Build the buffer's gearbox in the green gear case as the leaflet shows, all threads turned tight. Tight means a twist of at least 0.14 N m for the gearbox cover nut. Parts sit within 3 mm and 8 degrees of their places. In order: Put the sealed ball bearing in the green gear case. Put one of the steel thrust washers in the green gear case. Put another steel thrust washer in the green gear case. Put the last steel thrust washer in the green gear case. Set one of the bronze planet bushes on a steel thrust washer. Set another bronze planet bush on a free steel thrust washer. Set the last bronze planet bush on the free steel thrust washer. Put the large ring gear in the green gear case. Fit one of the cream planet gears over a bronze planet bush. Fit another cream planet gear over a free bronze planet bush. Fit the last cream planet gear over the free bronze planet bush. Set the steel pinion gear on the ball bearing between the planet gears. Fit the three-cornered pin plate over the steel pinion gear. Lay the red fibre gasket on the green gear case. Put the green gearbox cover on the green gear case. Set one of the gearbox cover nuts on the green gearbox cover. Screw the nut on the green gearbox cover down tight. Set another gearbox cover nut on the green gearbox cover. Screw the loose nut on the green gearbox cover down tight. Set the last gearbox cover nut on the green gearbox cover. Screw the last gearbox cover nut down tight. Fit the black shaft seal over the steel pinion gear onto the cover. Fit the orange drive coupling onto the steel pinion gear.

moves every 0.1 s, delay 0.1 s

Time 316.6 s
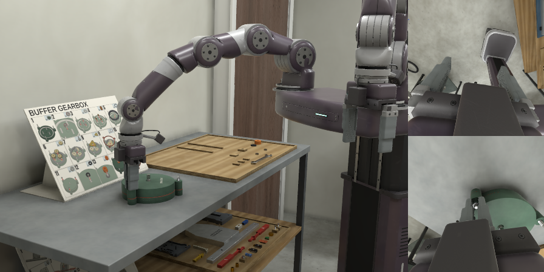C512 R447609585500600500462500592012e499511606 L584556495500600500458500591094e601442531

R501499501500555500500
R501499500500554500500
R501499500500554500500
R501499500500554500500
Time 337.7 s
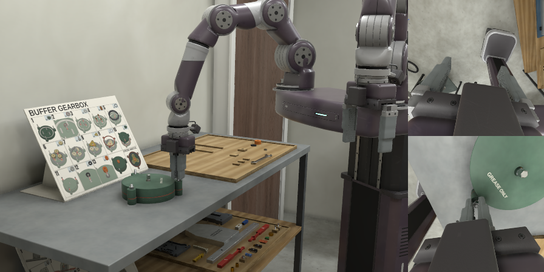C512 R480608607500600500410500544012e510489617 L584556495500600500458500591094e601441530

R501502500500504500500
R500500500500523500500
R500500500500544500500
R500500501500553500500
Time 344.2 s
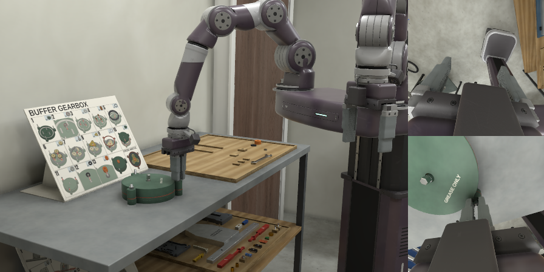C512 R480609608500600500582500557012e509489617 L584556495500600500458500591094e601441530

R501499499500554500500
R500499499500554500500
R500499499500554501500
R500499499500554501500
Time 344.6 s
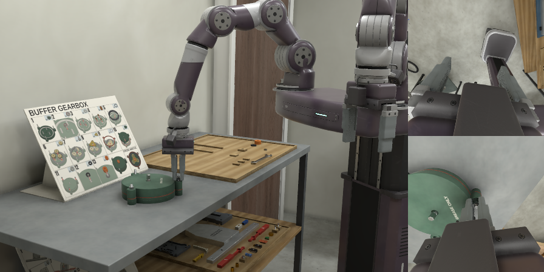C512 R480609608500600500599500488012e509489617 L584556495500600500458500591094e601441530

R500499499499550501500
R500499499499543501500
R500499499500527500500
R499499499500514500510
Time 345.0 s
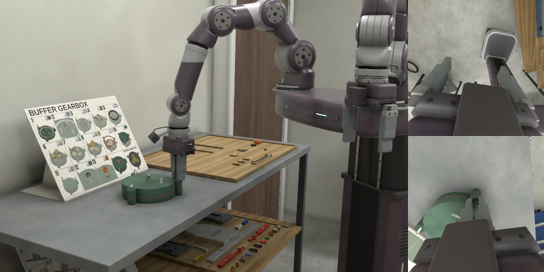C512 R480609608500600500569500427012e509489617 L584556495500600500458500591094e601441530

R499499499500507501509
R501500500500504500500
R502499501500502500500
R501499501
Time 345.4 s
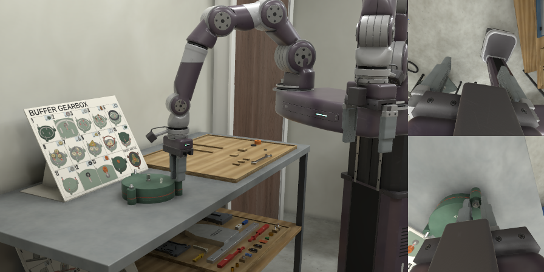C512 R480609607500600500560500420021e509489616 L584556495500600500458500591094e601441530

hold
hold
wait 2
R501499500499478500500
R501499500499455500500
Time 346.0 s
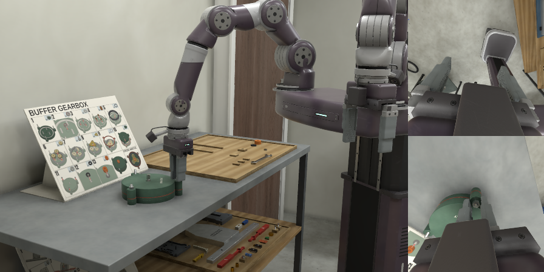C512 R480609607500600500560500420021e509489616 L584556495500600500458500591094e601441530

R501499501500447500500
R501499501500446500500
R501499500500445500500
R501500500500446500500
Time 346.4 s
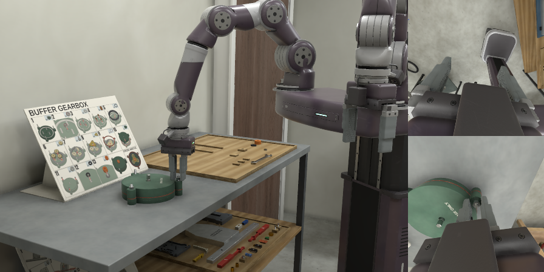C512 R480609607500600500599500483021e509489617 L584556495500600500458500591094e601441530

R501500501500446500500
R501499501500446500500e503502502 Le500500499
R501499501499446500500
R500499500499447500500
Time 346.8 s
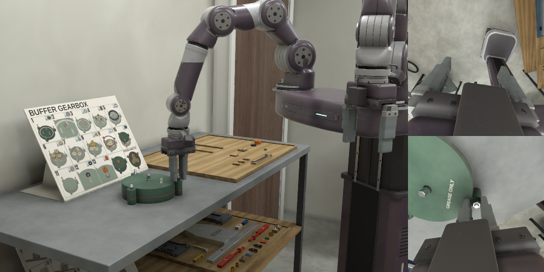C512 R480609607500600500579500562021e510489617 L584556495500600500458500591094e601441530

R500499500500447500500
R501499501500447500500
R501499501500446500500
R501499501500447501500
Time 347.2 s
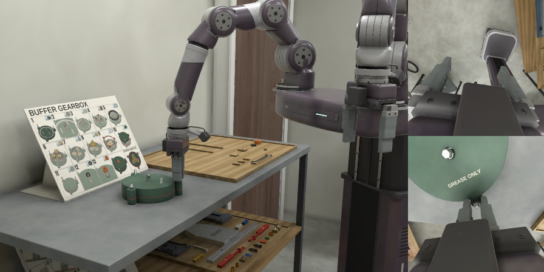C512 R480609607500600500498500600021e510489617 L584556495500600500458500591094e601441530

R501499500500447500500
R501499500500446500500
R501500501500446500500
R501500501500446500500
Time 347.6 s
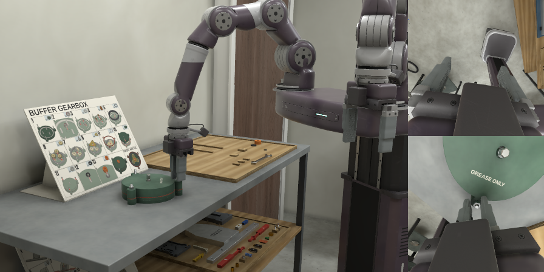C512 R480609607500600500432500574021e510489617 L584556495500600500458500591094e601441530

R501499500500446500500
R501499500500450500486
R501499501500466500500
R500499501
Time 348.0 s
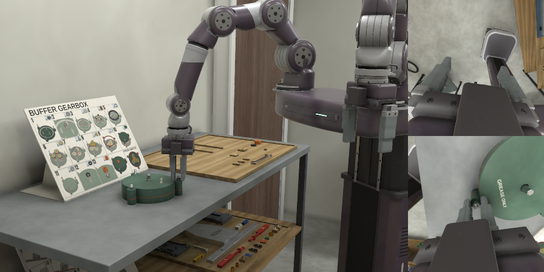C512 R480609607500600500400500502013e510489617 L584556495500600500458500591094e601441530

R500499501500518500500
R500499501500543501500
R500499501500553501500
R501499501500555500500
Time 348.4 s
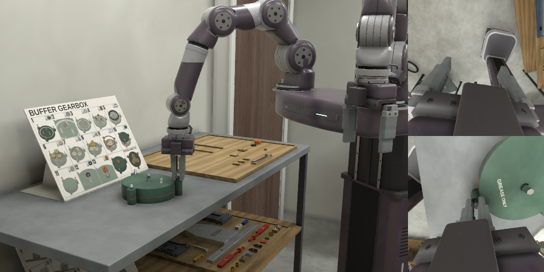C512 R480609607500600500402500522012e510489617 L584556495500600500458500591094e601441530

R501499501500555500500
R501499501500554500500
R501499500500555500500
R502499500500554500500
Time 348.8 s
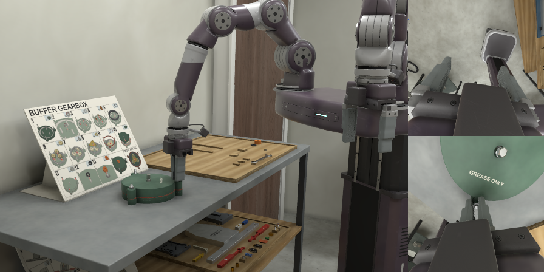C512 R479609607500600500461500592012e510489617 L584556495500600500458500591094e601441530

R502499500500554500500
R502499500500554500500
R502499499500554500500
R502499499500554500500
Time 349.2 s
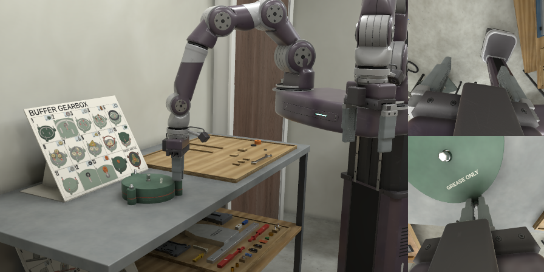C512 R479609608499600500532500595012e510489617 L583556495500600500458500591094e601441530

R502499499499554500500
R501499499499554500500
R501499498500554500500
R501499498500555500500
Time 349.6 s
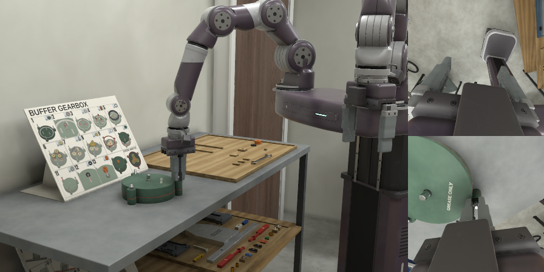C512 R480609608500600500596500530012e509489617 L584556495500600500458500591094e601441530

R501499498499555500500
R500499498500553501500
R500499498500549500500
R500499498499543501500
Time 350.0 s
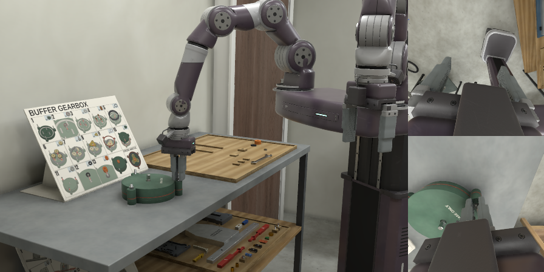C512 R480609608500600500587500450012e509489617 L584556495500600500458500591094e601441530

R499499498499528501500
R499499499500513500510
R499499499500507500509
R501500499499505500500
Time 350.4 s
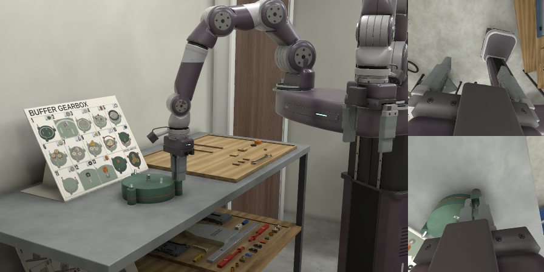C512 R480609608500600500564500423022e509489616 L584556495500600500458500591094e601441530

hold
R501499501
hold
hold
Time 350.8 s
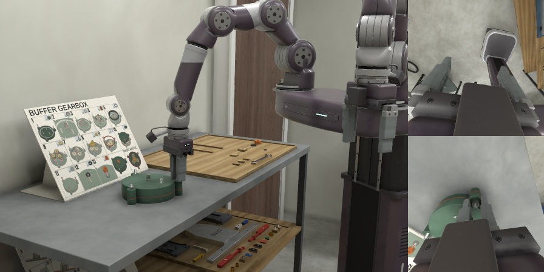C512 R480609607500600499560500420021e509489617 L584556495500600500458500591094e601441530

hold
hold
R501499501500477501500
R501499501500454501500
R501499500500447500500
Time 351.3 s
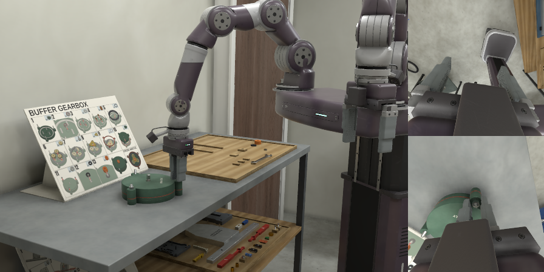C512 R480609607500600499571500430021e509489617 L584556495500600500458500591094e601441530

R501499500500447500500
R500500501500446500500
R501500501500446500500
R501499500500447500500
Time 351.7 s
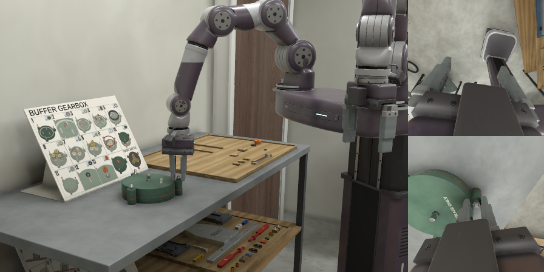C512 R480609607500600500600500504021e509489617 L584556495500600500458500591094e601441530

R501499500500447500500
R501499501500446500500e503502501 Le500500499
R501499501500447500500e502502501 Le501502503
R500499500500447500500
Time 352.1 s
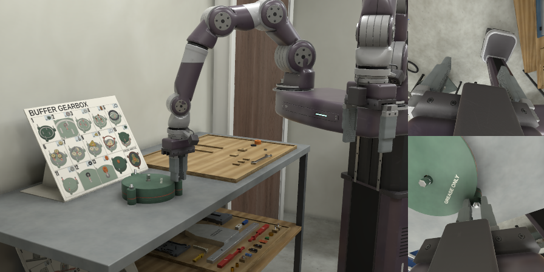C512 R480609607500600500564500577021e510489617 L584556495500600500458500591094e601441530

R501499500500446500500
R500499501500446500500
R500499501500446500500
R501499500500447500500
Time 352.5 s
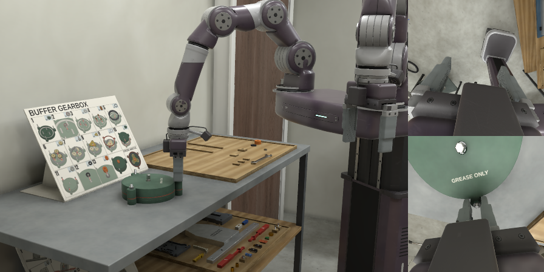C512 R480609607500600500487500599021e510489617 L584556495500600500458500591094e601442530

R501499500500447500500
R501499501500446500500
R501499501500447500500
R501500501500446500500
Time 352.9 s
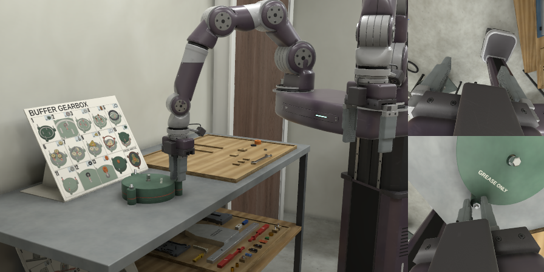C512 R480609607500600500419500558021e509489617 L584556495500600500458500591094e601442530

R501500501500450500486
R501499500500467500500
R501499500
R500499500500518500500
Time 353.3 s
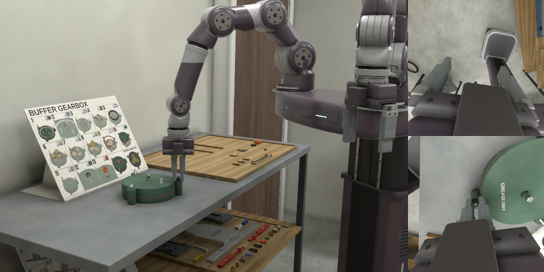C512 R480609607500600500400500491012e509489616 L584556495500600500458500591094e601442530

R500499500500543500500
R500499500500553501500
R500499500500554501500
R501499500500554500500
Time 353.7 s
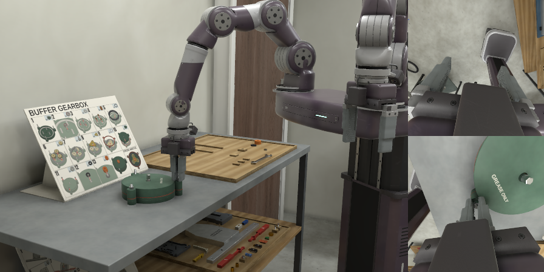C512 R480609607500600500409500542012e509489616 L584556495500600500458500591094e601442530

R501499500500554500500
R501499500500555500500
R501499500500554500500
R501499500500554501500
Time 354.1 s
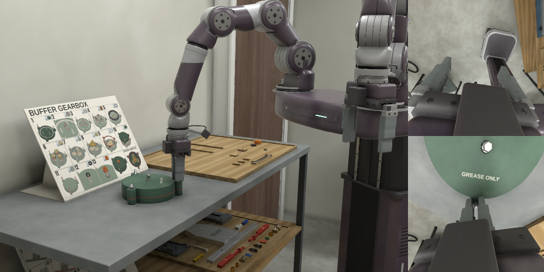C512 R480609608500600500481500598012e509489616 L584556495500600500458500591094e601442530

R501499500500554501500
R501499499499555500500
R501499499499555500500
R501499499500554500500
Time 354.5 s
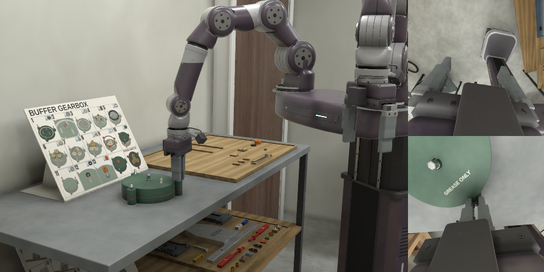C512 R480609608500600500560500580012e509489617 L584556495500600500458500591094e601442530

R501499499500554500500
R501499499500554501500
R501499499500555501500
R500499499499554500500
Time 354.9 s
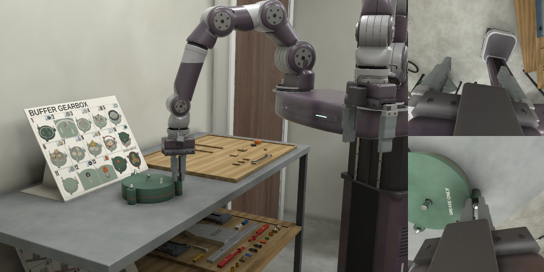C512 R480609608500600500598500519012e509489616 L584556495500600500458500591094e601442530

R500499499499553500500
R500499499500549501500
R500499499500544501500
R500499499500529500500
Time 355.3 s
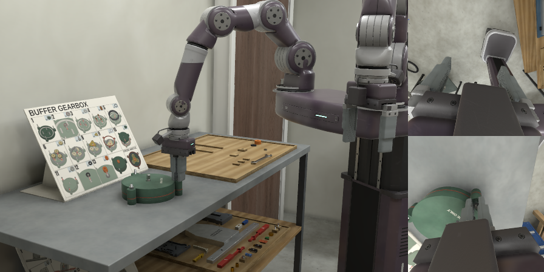C512 R480609608500600500577500436012e509489616 L584556495500600500458500591094e601442530

R500499499500513500510
R500499499500507501509
R500499499499504501500
R501499500499502500500e503502502 Le500499500
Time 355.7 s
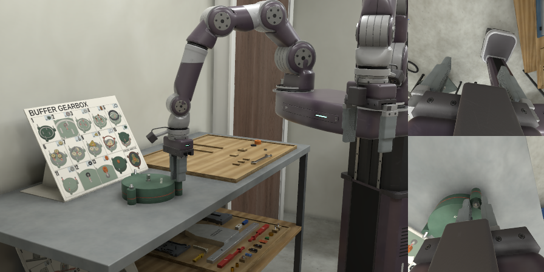C512 R480609607499600500561500421021e509489616 L584556495500600500458500591094e601442530

hold
hold
hold
hold
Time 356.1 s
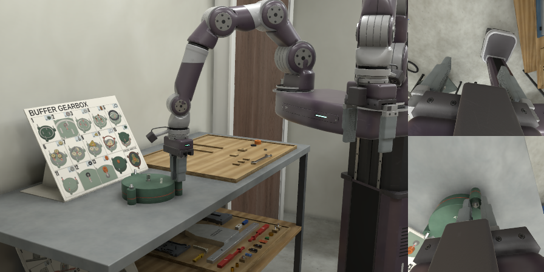C512 R480609607500600499560500420021e510490617 L584556495500600500458500591094e601441530

hold
R501499501500477500500
R501499501500454500500
R501500501500447500500
R501500500500447500500
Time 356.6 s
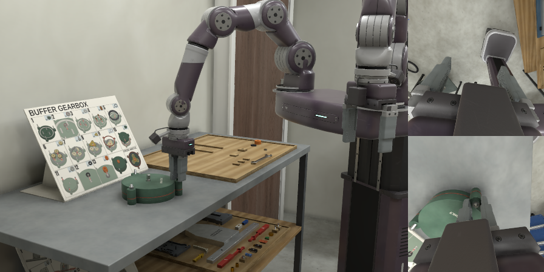C512 R480609607500600500589500454021e510490617 L584556495500600500458500591094e601441530

R500499500500447500500
R500499501500446500500
R501499501500446500500
R501499500500445500500
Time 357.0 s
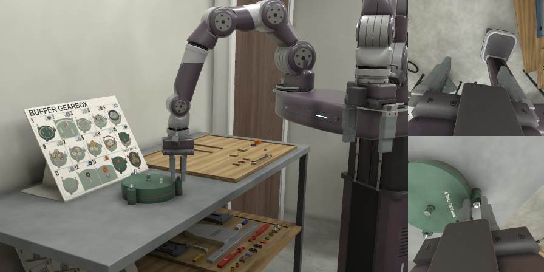C512 R480609607500600500597500524021e510490617 L584556495500600500458500591094e601441530

R501499500499447500500
R501499501499446500500
R501499501500446500500
R501499501500447500500
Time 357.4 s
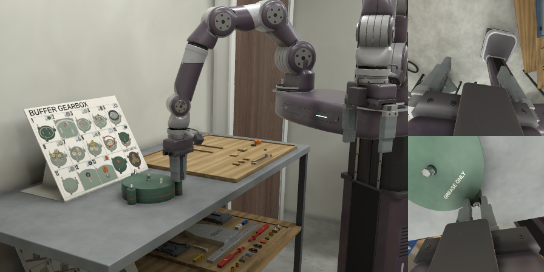C512 R480609607500600499547501588021e510490617 L584556495500600500458500591094e601441530

R500499500500447500500
R500499500500446500500
R501500501500447500500
R501500501500446500500
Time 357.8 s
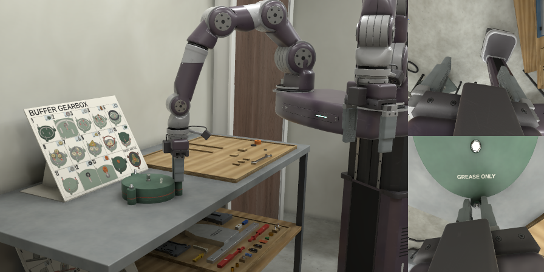C512 R480609607500600500458500591021e509490617 L584556495500600500458500591094e601441530

R501499501500446500500
R501499500500446501500
R501499500500446501500
R501499501500450500486
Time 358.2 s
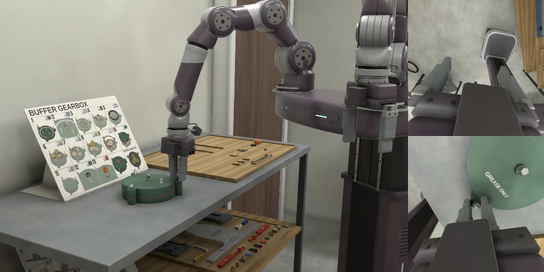C512 R480609607499600500405499530021e509489616 L584556495500600500458500591094e601441530

R501499501500467500500
R501500500500489500500
R500500500500518500500
R500500500500543500500
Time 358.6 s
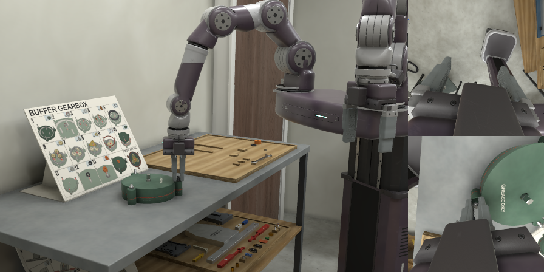C512 R480609607500600500400500491012e509489617 L584556495500600500458500591094e601441530

R500500500500553500500
R501500500500554500500
R501500500500555500500
R501500500500555500500
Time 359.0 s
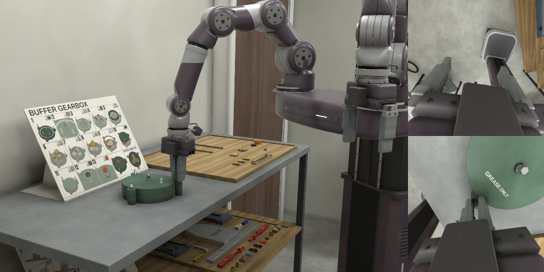C512 R480609607500600500426500568012e509489616 L584556495500600500458500591094e601441530

R501500500500555500500
R501500500500554500500
R501500500500555500500
R501500500500555500500
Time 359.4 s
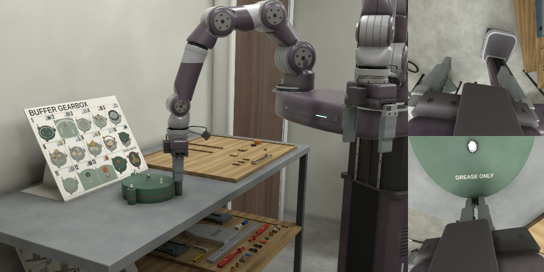C512 R480609608500600500491500600012e509490616 L584556495500600500458500591094e601441530

R501500499500554500500
R501500499500555501500
R501500499500554501500
R501500499499554500500
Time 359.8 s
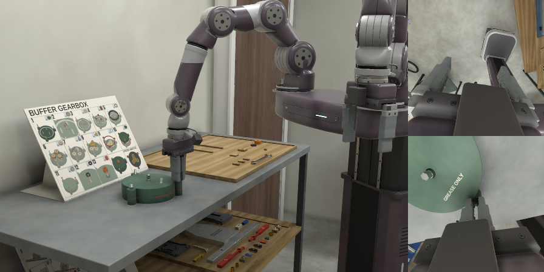C512 R480609608500600500568500573012e509490616 L584556495500600500458500591094e601441530

R501500499499554500500
R501500499500554501500
R501500499500554501500
R500500499499553500500
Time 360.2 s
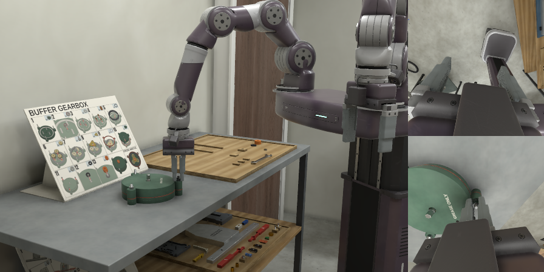C512 R480609608500600500599500488012e509489616 L584556495500600500458500591094e601441530

R500500499499550500500
R500500499500543500500
R500500499500528501500
R500499499500513501510
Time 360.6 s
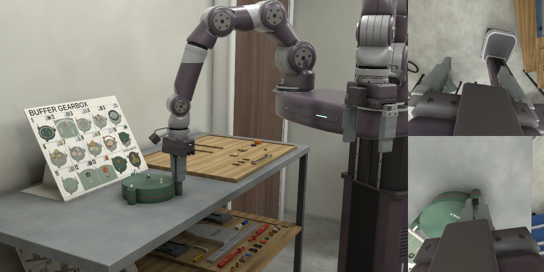C512 R480609608500600500571500430012e509489617 L584556495500600500458500591094e601441530

R500499499500506500509
R500500499500504500500
hold
R501499501
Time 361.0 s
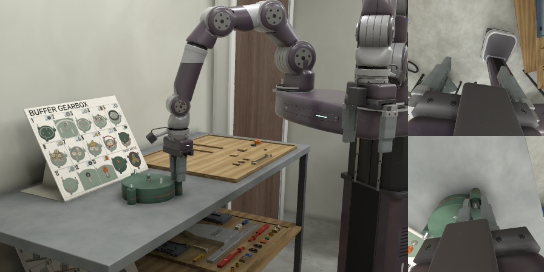C512 R480610607500600500560500420021e509490616 L584556495500600500458500591094e601441530

hold
hold
hold
R501499500500501500500
hold
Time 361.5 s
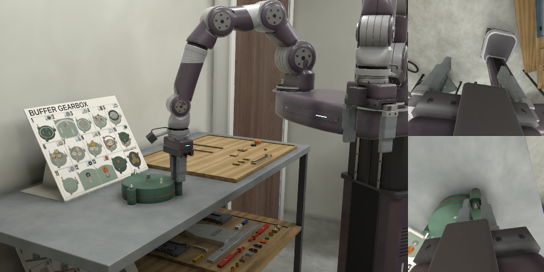C512 R480610607500600500560500420021e509489616 L584556495500600500458500591094e601441530

hold
hold
hold
R501500501500477500500
R501500501500454500500
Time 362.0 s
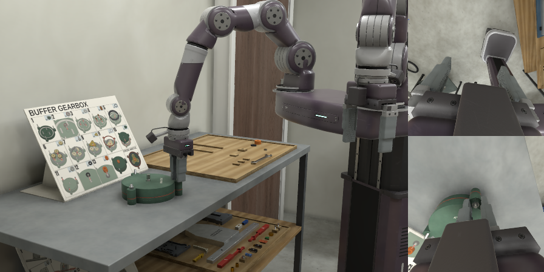C512 R480609607500600500564500423021e509489616 L584556495500600500458500591094e601441530

R500499501499447500500
R500499501499446500500
R501499501500446500500
R501499500500446500500
